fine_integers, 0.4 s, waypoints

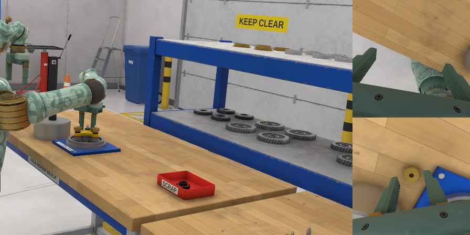R 612 -30 41, -1 0 -100, 36 -93 -1, 41. L 510 338 198, 0 1 -100, 0 -100 -1, 110. Base. Camera -782 -1636 537, 76 62 -19, 64 -76 9
61245,-3026,4110,-30811,-5814,155,4055,51041,33757,19796,-31358,-3,52,11000,0,0,0

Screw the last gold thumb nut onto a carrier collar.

61164,-3056,1698,-30818,-5734,127,4055,51041,33752,19787,-31361,-5,56,11000,3,-1,-2
